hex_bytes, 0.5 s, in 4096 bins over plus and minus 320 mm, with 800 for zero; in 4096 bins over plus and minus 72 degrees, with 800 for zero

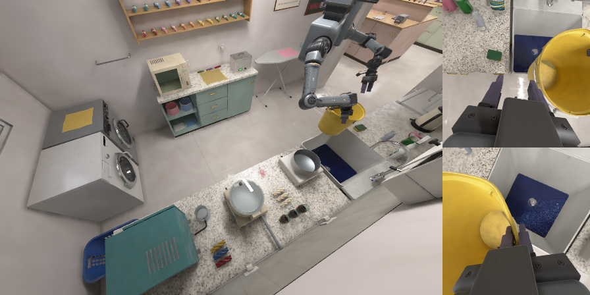R 999 924 869, 42 90 -11, -45 10 -89, 14. L 1227 813 1116, 13 88 -46, -96 -1 -29, 54. Base. Camera 2045, -2 83 56, 100 3 0

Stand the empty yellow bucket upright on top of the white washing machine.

77B8327B477781B927FFF67966777088285076C6CF800800800
